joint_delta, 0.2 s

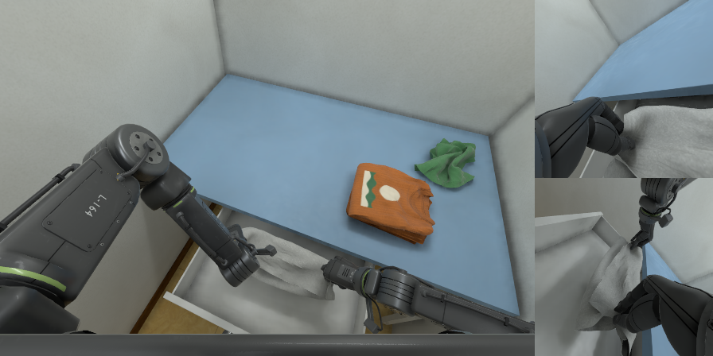R joints -7 62 -53 121 15 -26 9, 274 -173 816, 13 -1 -99, 53 85 6, 0, tips 13 31 105, 18 42 106, 3 44 106, -10 38 102, -23 40 92. L joints 77 5 -147 108 26 -81 164, 378 78 816, 10 -5 -99, -91 -41 -7, 1, tips 12 -29 106, 14 -43 105, 4 -42 107, -11 -39 103, -23 -40 91. Torso joints 839. Base. Head 0 54. Camera 125 -3 1499, 58 0 -82, 0 -100 0

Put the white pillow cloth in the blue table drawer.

R484462505442458531491500t501518493i498490496m500496498r500500500l500500500 L450493492442461503510499t502480493i502512495m501506497r500501499l499499501 B500500500
